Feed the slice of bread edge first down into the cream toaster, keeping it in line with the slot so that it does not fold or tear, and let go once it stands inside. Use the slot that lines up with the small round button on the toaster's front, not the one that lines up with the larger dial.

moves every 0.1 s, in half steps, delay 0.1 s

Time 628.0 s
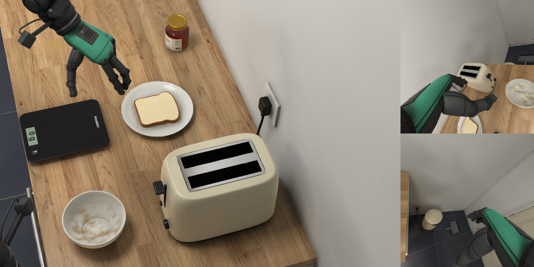C553 R442770360500600500589500454096t515488623i521606624m504606625r487607622l472604602e347727327 L450768494504600499406504535070t575479610i523394624m506394625r490460568l479462562e347730532

L530584559501478492500t509497493
R500498500 L530582561501478492500t508497493
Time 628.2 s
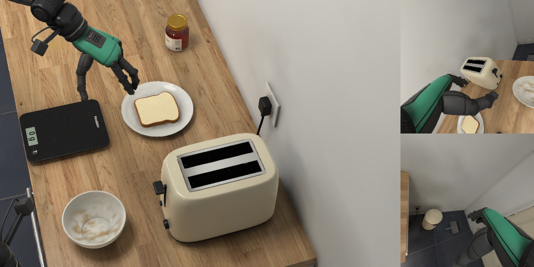C553 R442770360499600500589500454096t515488623i521606624m504606625r487607622l472604602e347727327 L454777500506600499404506527069t580478606i523394624m506394625r490460568l479462562e347730532

L530582561501478492500t508497493
L532582560501476492500t508497492
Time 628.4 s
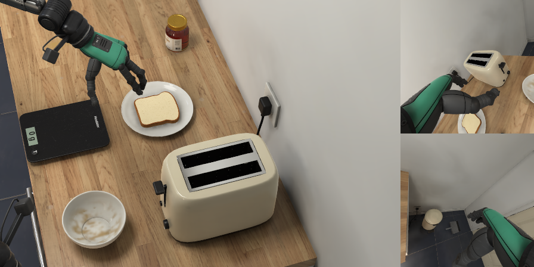C553 R442770360500600500589500454096t515488623i521606624m504606625r487607622l472604602e347727327 L457786507509600500402509519067t586476601i523394624m506394625r490460568l479462562e347730532

L532582560501476492500t507497492
L534584560501478492500t507496492
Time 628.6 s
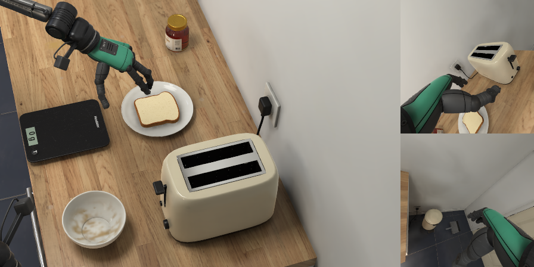C553 R442770360500600500589500454096t515488623i521606624m504606625r487607622l472604602e347727327 L461795513512599500401512510065t591474596i523394624m506394625r490460568l479462562e350730532

L534584560501478492500t507496492
L533582562501478492500t506496491
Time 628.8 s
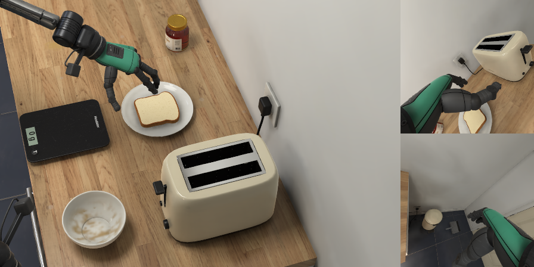C553 R442770360500600500589500454096t515488623i521606624m504606625r487607622l472604602e347727327 L464805520514599501401514502063t596472591i523394624m506394625r490460567l479462562e355729531

L531582563501478492500t506496491
L531584563501476492500t505496491
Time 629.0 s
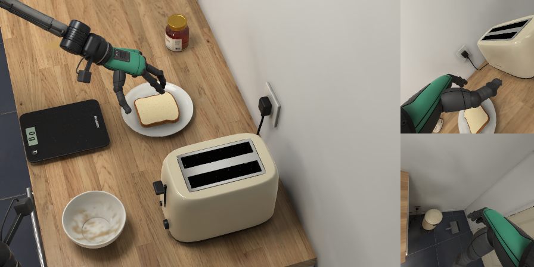C553 R442770360500600500589500454096t515488623i521606624m504606625r487607622l472604602e347727327 L468814526517599503402517494060t600469585i523394624m506394625r490460567l479462562e360731532

L531584563501476492500
L532582560499478493500
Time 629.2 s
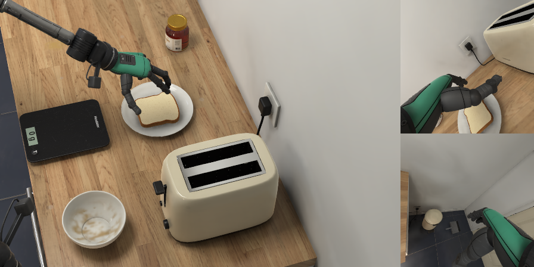C553 R442770360500600500589500454096t515488623i521606624m504606625r487607622l472604602e347727327 L471823533519598504403519486057t604466579i523394624m506394625r490460567l479462562e364739535

L532576552500482494500
L531570542502484496500
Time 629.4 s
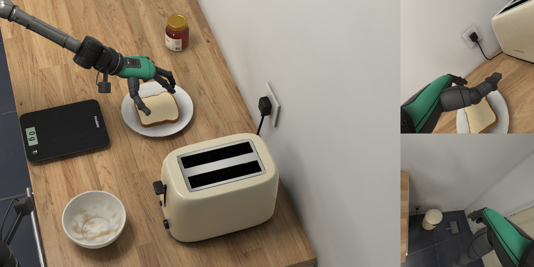C553 R442770361500600500589500454096t515488623i521606624m504606625r487607622l472604602e347727327 L474832539521598505405521478056t605465577i523394624m506394625r490460567l479462562e367748537

L527560527502490496500
L522548516502494496500
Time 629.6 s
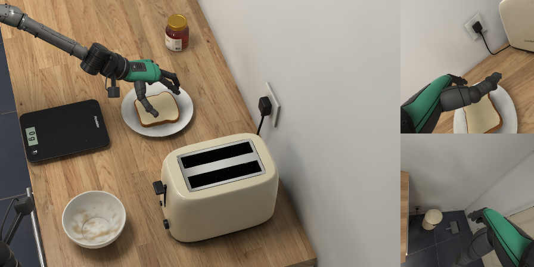C553 R442770361500600500589500454096t515488623i521606624m504606625r487607622l472604602e347727327 L477840544522597506406522473056t605465577i523394624m506394625r490460567l480462562e371754537

L516534510
L511522506
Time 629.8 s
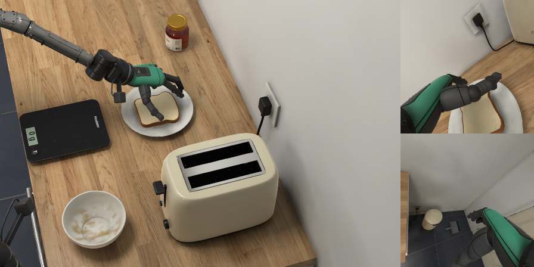C553 R442770360500600500589500454096t515488623i521606624m504606625r487607622l472604602e347727327 L480846546523597507407524471056t605465577i523394624m506394625r490460567l479462562e374758536

L504510502
hold
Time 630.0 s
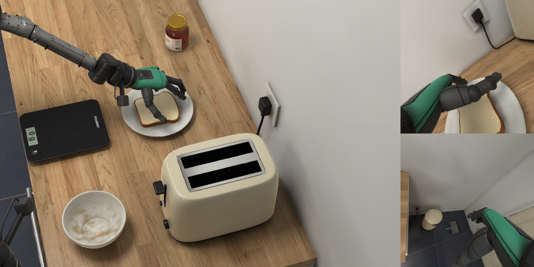C553 R442770360500600500589500454096t515488623i521606624m504606625r487607622l472604602e347727327 L481849546523597507407524471056t605465577i523394624m506394625r490460567l479462562e376760536

L500500500
hold
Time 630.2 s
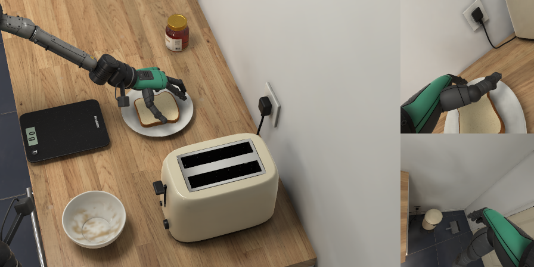C553 R442770360500600500589500454096t515488623i521606624m504606625r487607622l472604602e347727327 L481849546523597507407524471056t605465577i523394624m506394625r490460567l479462562e376760536

hold
L496510498
L492528497500504500500
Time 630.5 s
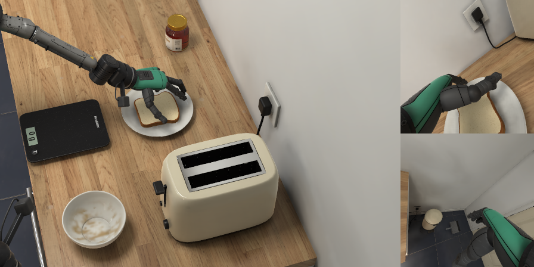C553 R442770360500600500589500454096t515488623i521606624m504606625r487607622l472604602e347727327 L481849546523597507407524471056t605465577i523394624m506394625r490460567l479462562e377761536

L490532495
L493526498
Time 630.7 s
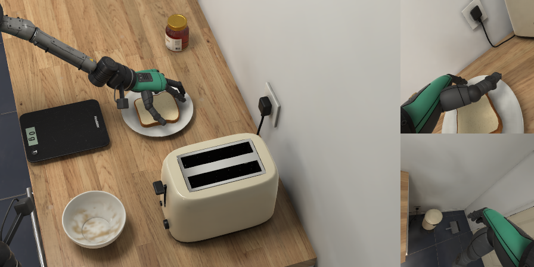C553 R442770360500600500589500454096t515488623i521606624m504606625r487607622l472604602e347727327 L480852546523597507407524472056t605465577i523394624m506394625r490460567l479462562e377762535

L492518499
L486510496
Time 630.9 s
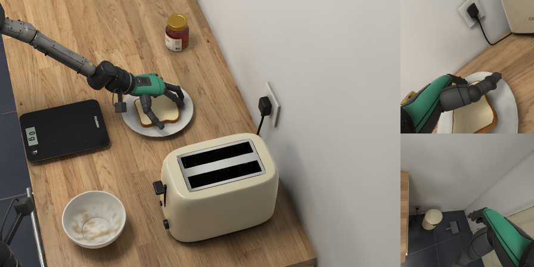C553 R442770360499600500589500454096t515488623i521606624m504606625r487607622l472604602e347727327 L480855546523597507407524473056t605465577i523394624m506394625r490460567l479462562e377763535

L478502493
L469500492
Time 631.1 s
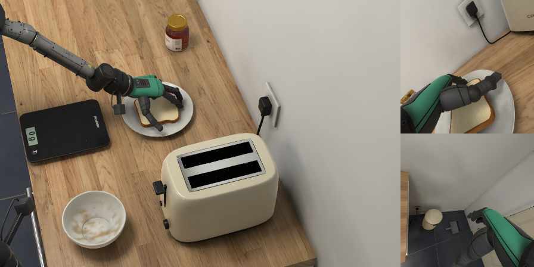C553 R442770360499600500589500454096t515488623i521606624m504606625r487607622l472604602e347727327 L478856545523597507407524473056t605465577i523394624m506394625r490460567l479462562e377763536

L468498491
L467500489
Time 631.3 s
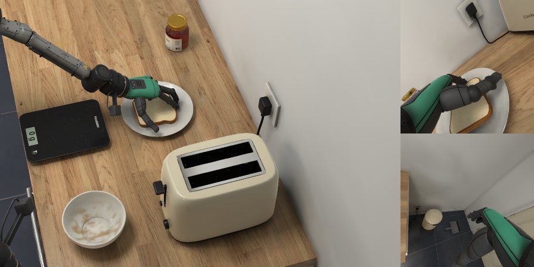C553 R442770360499600500589500454096t515488623i521606624m504606625r487607622l472604602e347727327 L475856545523597507407524473056t605465577i523394624m506394625r490460567l479462562e374762536

L467500489
L468500491
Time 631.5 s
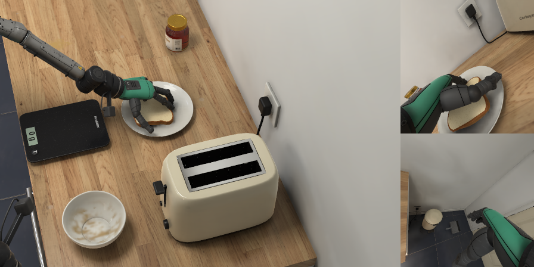C553 R442770360499600500589500454096t515488623i521606624m504606625r487607622l472604602e347727327 L472856543523597507407525473056t605465577i523394624m506393625r490460567l479462562e372761537

L470500490
L468500491
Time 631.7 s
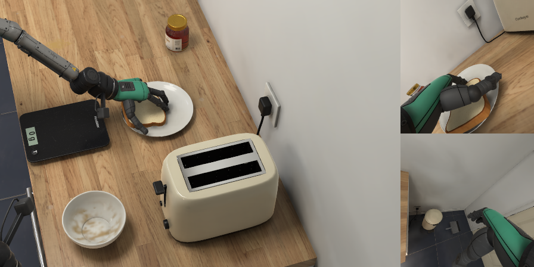C553 R442770360499600500589500454096t515488623i521606624m504606625r487607622l472604602e347727327 L468856543523597507407525473056t605465577i523394624m506394625r490460567l479462562e369761538

L472500493
L482500495
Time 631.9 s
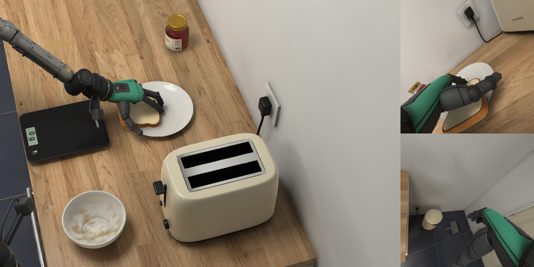C553 R442770360499600500589500454096t515488623i521606624m504606625r487607622l472604602e347727327 L465856542523597507407525473056t605465577i523394624m506394625r490460567l479462562e366760539

L493490498
L502474499
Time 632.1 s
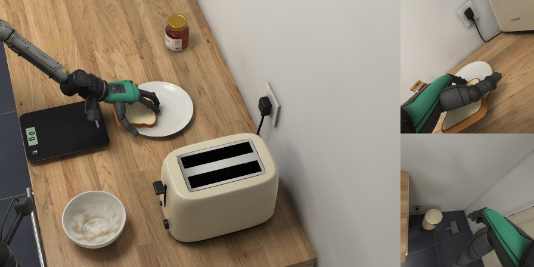C553 R442770360499600500589500454096t515488623i521606624m504606625r487607622l472604602e347727327 L463856541523597507407525473056t605465577i523394624m506394625r490460567l479462562e364760539

L499462498
L488454495502500496500
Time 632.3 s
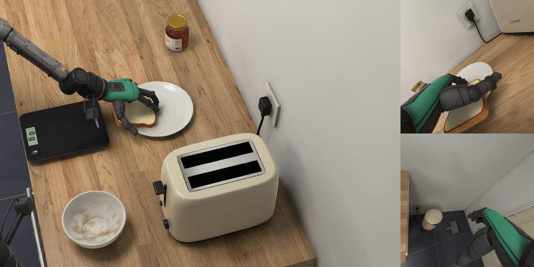C553 R442770360499600500589500454096t515488623i521606624m504606625r487607622l472604602e347727327 L463854541523597507407524473056t605465577i523394624m506394625r490460567l479462562e363758539

L479448494502500493500
L479446494502500493500
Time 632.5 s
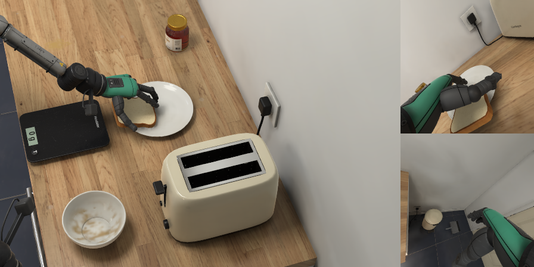C553 R442770360499600500589500454096t515488623i521606624m504606625r487607622l472604602e347727327 L462849540524597508407525473056t605465577i523394624m506394625r490460567l479462562e361755539

L483462496502500496500
hold
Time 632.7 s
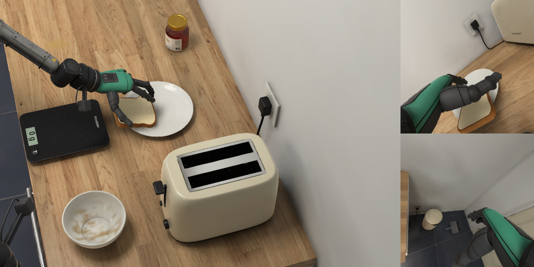C553 R442770360499600500589500454096t515488623i521606624m504606625r487607622l472604602e347727327 L459843540527596508408528473056t605465577i523394624m506394625r490460567l479462562e356753539

hold
hold
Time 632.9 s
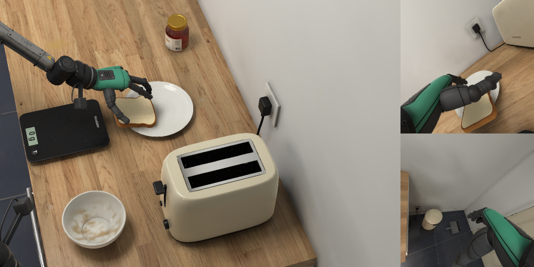C553 R442770360500600500589500454096t515488623i521606624m504606625r487607622l472604602e347727327 L458841540528596509408529473056t605465577i523394624m506394625r490460567l479462562e354752539

L500500500
L497498500499498498500t491509514i500507501m500503500r500500499l500499498
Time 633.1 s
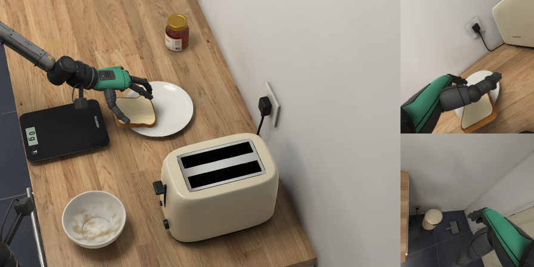C553 R442770360499600500589500454096t515488623i521606624m504606625r487607622l472604602e347727327 L459841540528596509408529473056t605465577i523394624m506394625r490460567l479462562e354752539

L492496499502490496500t469519533i500512501m500509500
L485496498503482495500t442520542i500514501m500512500r500500499
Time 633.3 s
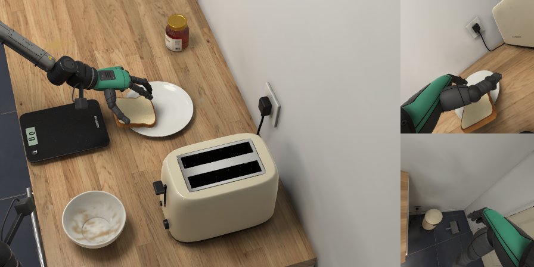C553 R442770360499600500589500454096t515488623i521606624m504606625r487607622l472604602e347727327 L459841540528596508408529472057t603467580i523397625m506394625r490460567l479461561e354752539

L482496495503476492500t421512531i501512500m500512500
L480496496505474490500t441504514i501511500m500512500
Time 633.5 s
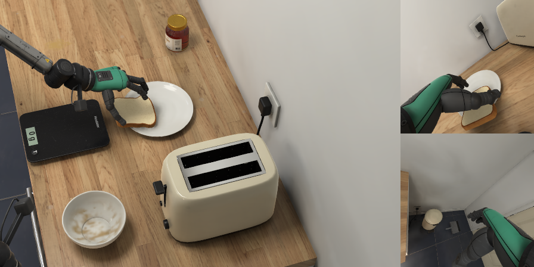C553 R442770360500600500589500454096t515488623i521606624m504606625r487607622l472604602e347727327 L457841540529595512411532467064t574483610i523406625m506402625r490460567l479461560e352753540

L480496499506472492500t469496502i500511500m500512500
L479496497505472493500t491498500i500510500m500512500
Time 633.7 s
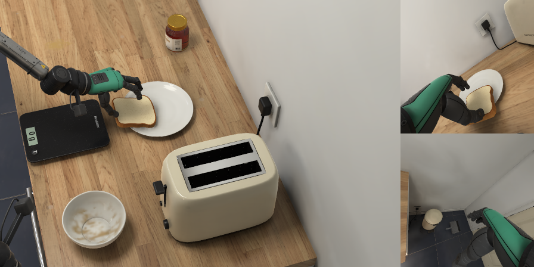C553 R442770360499600500589500454096t515488623i521606624m504606625r487607622l472604602e347727327 L455840539532593516416536459060t524487625i524414625m506410625r490460566l479461560e351755540

L480494496506472492500t498497500i500505500m500506500
L480496496506472492500i500503500m500505500
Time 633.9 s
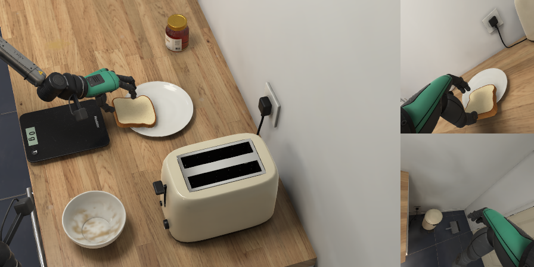C553 R442770360499600500589500454096t515488623i521606624m504606625r487607622l472604602e347727327 L453840539532592521422539451051t515485624i524421626m506418625r490460566l479461560e351756540

L483496496505474493500t500497500i500503500m500502500l500500499
L487502498503480495500t501486498i499509499m500508499r500500497l500500498
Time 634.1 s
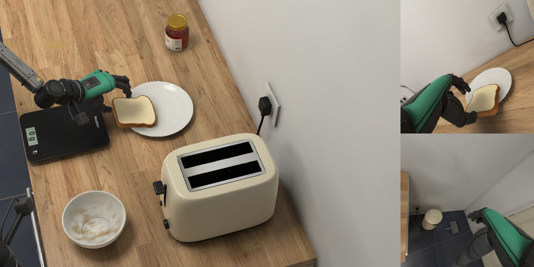C553 R442770360500600500589500454096t515488623i521606624m504606625r487607622l472604602e347727327 L451839539533590527429543444047t515484624i524423626m506420625r490460566l479461560e352757540

L493516501503488495500t500497500i500502500m500502500r500500499l500500499
L499532498505496496500t500503500i500497500r500500501l500500501
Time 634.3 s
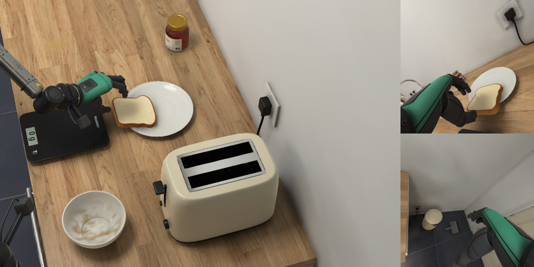C553 R442770360500600500589500454096t515488623i521606624m504606625r487607622l472604602e347727327 L449839539533589531435545439040t515480624i524426625m506423625r490460565l479461559e353758540

L502538499503500497500l500500501
L503538500503502497500r500500501
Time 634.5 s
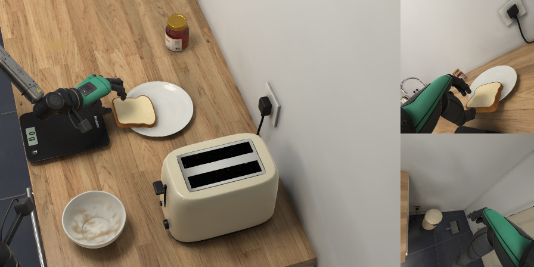C553 R442770360500600500589500454096t515488623i521606624m504606625r487607622l472604602e347727327 L449842539534588533437547438038t515479624i524426625m506425625r490460565l479461559e356759540

L504532502503500497500
L506526500503500497500
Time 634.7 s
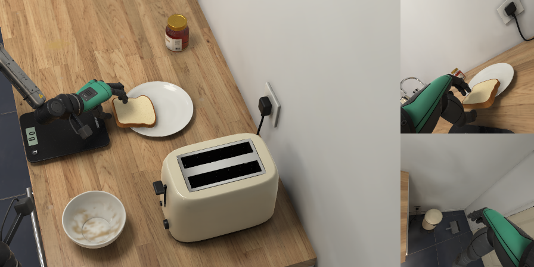C553 R442770360500600500589500454096t515488623i521606624m504606625r487607622l472604602e347727327 L449846539535588533437548439043t515482624i524424625m506424625r490460566l478461560e360761540

L510514502503500497500
L512506505505500496500
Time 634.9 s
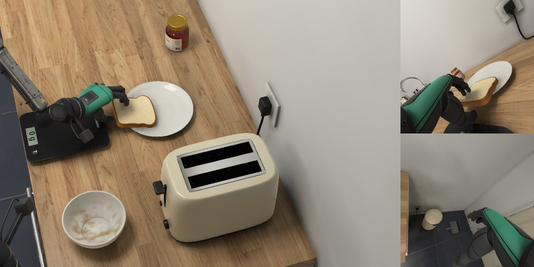C553 R442770360500600500589500454096t515488623i521606624m504606625r487607622l472604602e347727327 L450849539536587535438550440044t515482624i524424625m506424625r490460566l478461560e363762539

L515500505506500495500
L515498505506500495500
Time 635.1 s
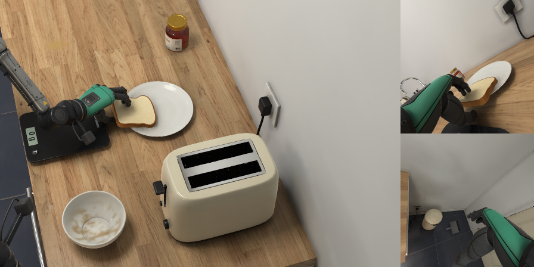C553 R442770360500600500589500454096t515488623i521606624m504606625r487607622l472604602e347727327 L452850540537586536438552441044t515482624i524424625m506424625r490460566l478461560e365762539

L514496504505500496500
L508496501503500497500
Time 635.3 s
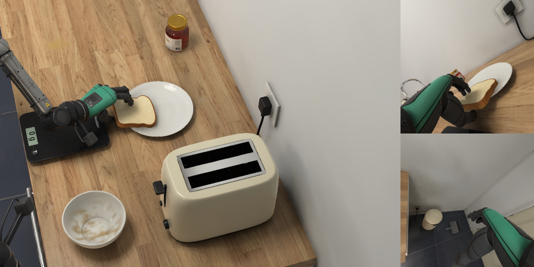C553 R442770360500600500589500454096t515488623i521606624m504606625r487607622l472604602e347727327 L453850541539584538439554442044t515482624i524424625m506424625r490460566l478461560e366763539

L504496502
hold
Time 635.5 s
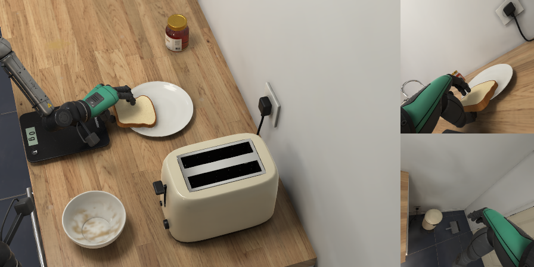C553 R442770360499600500589500454096t515488623i521606624m504606625r487607622l472604602e347727327 L455849541540583539440555442044t515482624i524424625m506424625r490460566l478461560e367763539

hold
L499498498t500499500i500501500m500501500
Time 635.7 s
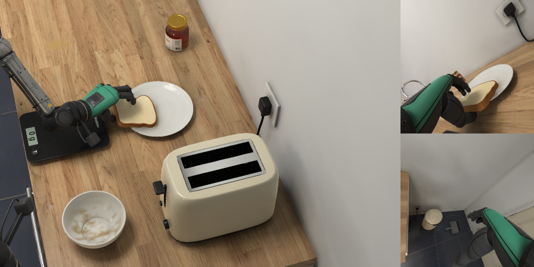C553 R442770360500600500589500454096t515488623i521606624m504606625r487607622l472604602e347727327 L455849541540583539440556442044t515482624i524424625m506424625r490460566l478461560e367763539

L496492498t500494500i500506500m500506500
L494486500t500488500i500512500m500512500
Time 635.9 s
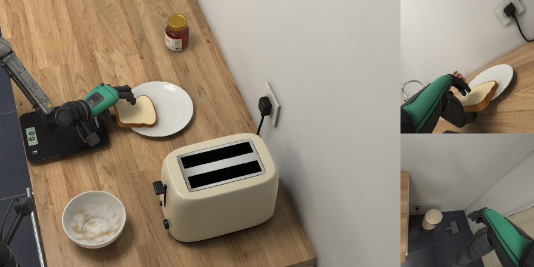C553 R442770360499600500589500454096t515488623i521606624m504606625r487607622l472604602e347727327 L455849541540583539440556442043t515482624i524424625m506425625r490460566l478461560e367763539

L496484498t500489500i500512500m500512500
L499484498t500490500i500511500m500511500
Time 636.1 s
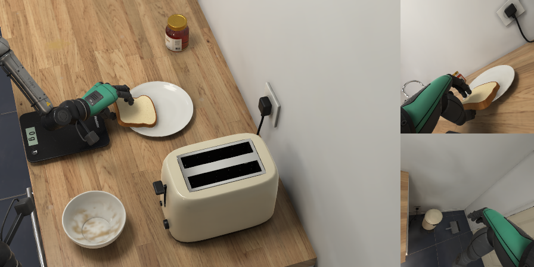C553 R442770360499600500589500454096t515488623i521606624m504606625r487607622l472604602e347727327 L454847541540583539440556442027t515474624i524432626m506433625r490460566l478461560e366763539

L501482502t500497500i500506500m500505500
L504480502t500497500m500503500
